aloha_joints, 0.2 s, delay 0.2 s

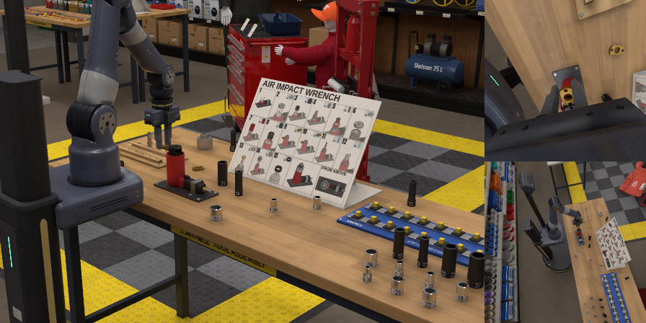R joints -9 21 119 0 41 -81, 354 47 133, 0 0 -100, 100 1 0, 25. Torso joints 575. Base. Camera -1050 -1661 833, 68 66 -33, 70 -72 0
[-0.159, 0.363, 2.069, -0.003, 0.710, -1.422, 0.23, 0.575, 0.000, 0.000, 0.000]

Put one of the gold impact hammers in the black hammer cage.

[-0.127, 0.361, 2.072, -0.005, 0.709, -1.451, 0.00, 0.575, 0.000, 0.000, 0.000]
